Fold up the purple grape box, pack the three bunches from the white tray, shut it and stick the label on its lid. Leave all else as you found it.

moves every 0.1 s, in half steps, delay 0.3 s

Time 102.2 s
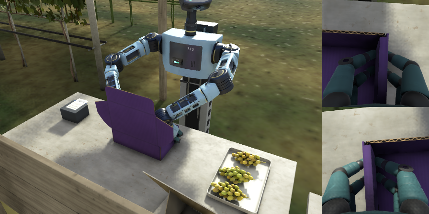C532 R459705536522589540583504445002t518485629i519504626m481506628r481487629e436637588 L518706503525587543588498453004t519517629i519496628m481495628r481515629e570625502

R500522506512502495500t500512496i500486493m500480488r500517492
R500526506515502493500t500511496i500487494m500481489r500515493
R499530508517502493500m500485492r500516492
R499532508517500491500t500511496i500488494m500485493r500515493
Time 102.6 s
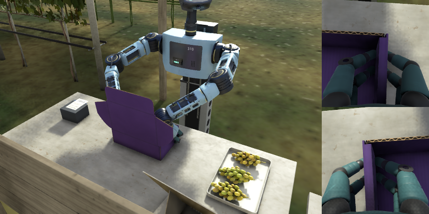C532 R459706536524588541584503445003t519484629i519504627m481506628r481487629e436638587 L518706503525587543588498453004t519517629i519496628m481495628r481515629e569625502

R499534508519500491500t500510497m500486494r500514494
R499534508i500489494
Rm500486493r500513494
R496504496500500500500 L496504496500500500500
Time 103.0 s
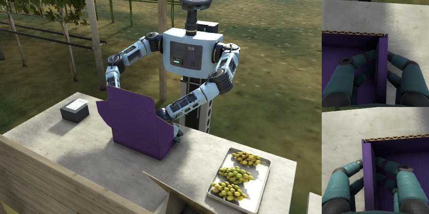C532 R459706536524587543584504445004t519484629i519505628m481507628r481487629e437638586 L518706503525587543588498453004t519517629i519496628m481495628r481515629e569626502

hold
hold
hold
hold
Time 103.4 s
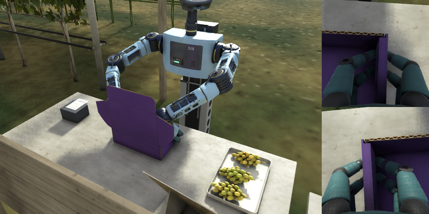C532 R459706536522588541584504446004t519484629i519505628m481507628r481487629e437638586 L518706503525587542588498453004t519517629i519496628m481495628r481515629e569626502

R502502502t500507497i500492496m500490495r500509496 L502500502t500494498i500507496m500509495r500490496
R502500502t500502499i500498499m500497499r500503499 L502498502t500498500i500502499m500503499r500497499
R502494502t500499500i500501500m500501500r500499500 L502492502t500501500i500499500m500499500r500501500
R500480500498500498500t500497500i500503500m500503500r500497500 L500480500498500502500t500503500i500497500m500497500r500503500
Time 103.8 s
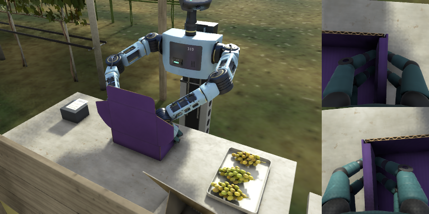C532 R459706536523588542584504446004t519484630i519505628m481507629r481486629e437638586 L517706502525587542588498453004t519517629i519496628m481495628r481515629e569625502

R495438492478496504500t500495500i500507500m500507500r500495500 L497438490481502517500t500505500i500494500m500494500r500505500
R487392483455492511500t500482501i500526502m500525501r500482501 L493394481461504533500t500521501i500471502m500472501r500521501e580404478
R485358481440490526500t500486501r500485501 L491358481443504540500t500531501i500460502m500460501r500531501e591374485
R487348487439492533500t500491501i500519502m500517501r500488501 L497348482439500535500t500534501i500455502m500456501r500538501e584374500
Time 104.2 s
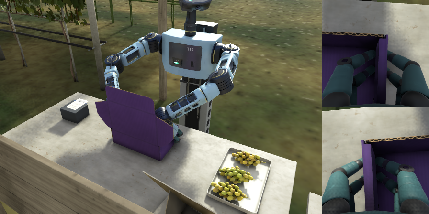C532 R458705535523588541584503446009t519482630i519507628m481510629r481484629e436638586 L517704502524588542588498453010t519519629i519493628m481492629r481517630e570625502

R479370514448494528500m500507501 L528374470454478523500r500526500e590406507
R462398545458494519500r500497501 L568410451477452512500m500483500e606444508
R446428578471494512500 L611452434496432506500e622478509
R438446602479496510500 L640482426502424500500e629500514
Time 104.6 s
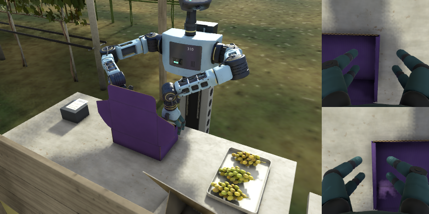C532 R456682532508599512587499450047t519467631i519531631m481531630r481469630e428628597 L516682497505599512588501452084t519553631i519453632m481452631r481550632e584606499

R442456608485500509500 L658504428504422494500e629514522
R446464604489502511500 L666514432505422492500i500499500e624532527
R455470591491504509500 L669522439503424490500e622546535
R462478575493506510500 L671524441501424490500
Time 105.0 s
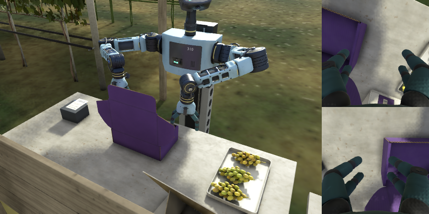C532 R447670544500600493588497453049t519467631i519533631m481533631r481467631e422621617 L533674486498600507599503487100t519559631i519442631m481441631r481558631e604599501

R476486550 L673526447499424490500
R488494527500502504500 L672526451497424492500
L665524460495428492500
L653520467493432491500
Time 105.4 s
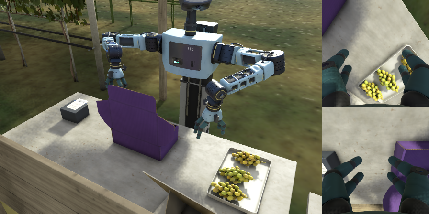C532 R439665558494599487587499451049t519467631i519533631m481533631r481467631e423619638 L560676475498600507595500531101t519559631i519441631m481441631r481558631e625605506

L632516476492442493500
L610512482494452494500
L571508489496468496500
L538506497
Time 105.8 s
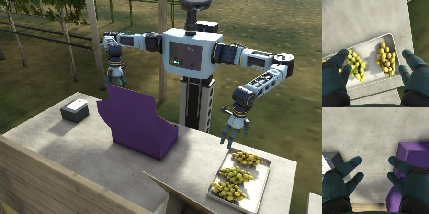C532 R438664560493599487587500451049t519467631i519533631m481533631r481467631e424618641 L587680468499600504575499566101t519559631i519441631m481441631r481558631e641613517

hold
hold
hold
hold
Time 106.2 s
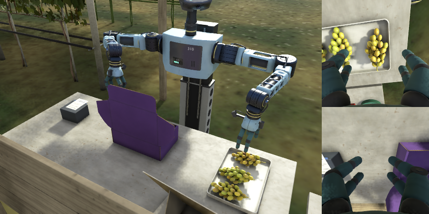C532 R438664560493599487587500451049t519467631i519533631m481533631r481467631e424618641 L598681466500600501562499579101t519559631i519441631m481441631r481558631e647617523

hold
hold
R500500506
hold
L502498502
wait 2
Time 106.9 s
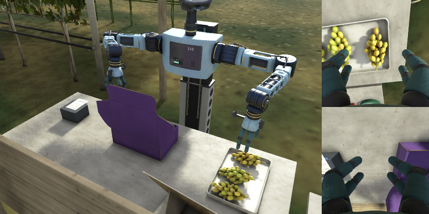C532 R438664560493599487587500451049t519467631i519533631m481533631r481467631e424618641 L598682466500600501562499579101t519559631i519441631m481441631r481558631e648617524

hold
L510542495500498500500t500495500i500505500m500504500r500495500
L519582489500494500500
L523604490t500495500i500505500m500504500r500495500
L519598491498494500500t500495500i500504500m500504500r500495500
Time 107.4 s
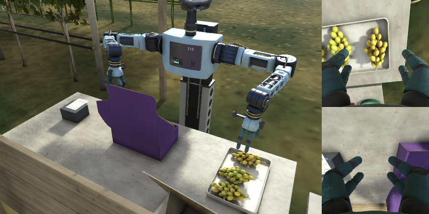C532 R438665560493599487587500451049t519467631i519533631m481533631r481467631e424618642 L599681466500600502562499579101t519559631i519441631m481441631r481558631e648617524

L512584497t500495500i500505500m500504500r500495500
L506570500t500495500m500504500r500495500
L502546502t500495500i500505500m500504500r500495500
Lt500495500i500505500m500504500r500495500
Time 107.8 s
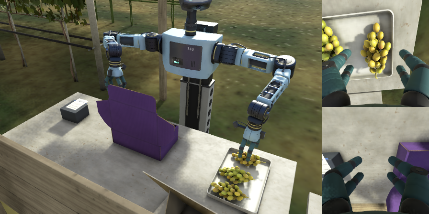C532 R438665560493599487587500451049t519467631i519533631m481533631r481467631e424618642 L602696464500600502560498580090t519553631i519447631m481445631r481553631e646618521

Lt500495500i500505500m500504500r500495500
Lt499500500i500505500m500504500r500495500
Lt500501500i500505500m500504500r500495500
Lt500502500i500505500m500504500r500495500
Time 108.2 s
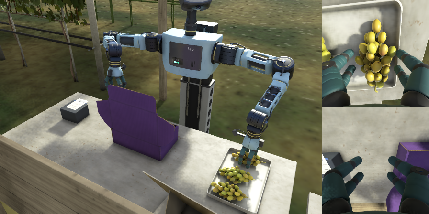C532 R438665560493599487587500451049t519467631i519533631m481533631r481467631e424618642 L602705464501600502559498581080t519547631i519451631m481449631r481548631e644619519

Li500505500m500504500r500495500
Li500505500m500504500r500495500
Li500505500m500505500r500495500
Li500505500r500495500
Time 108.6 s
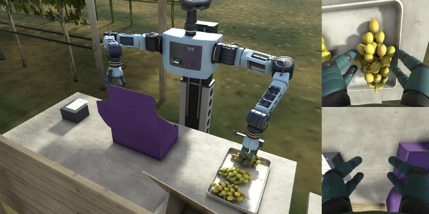C532 R438665560493599487587500451049t519467631i519533631m481533631r481467631e424618642 L602705464500600501559499581072t518546631i519457631m481454631r481542631e644619519

Li500500499m500505500r500499500
Li500499500m500505500r500501500
Li500499500m500505500r500501500
Lm500505500
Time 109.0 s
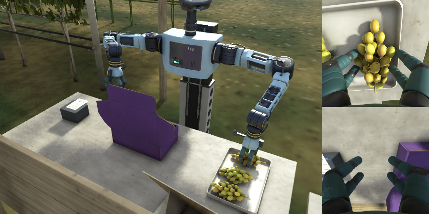C532 R438665561493599487587500451049t519467631i519533631m481533631r481467631e424618642 L602705464500600501559499581069t519547631i519462631m481459631r481537631e644619519

Lm500505500
Li500501500m500501500
Lt500495500i500507499m500506499r500492499
Lt500490500i500514499m500513498r500485498
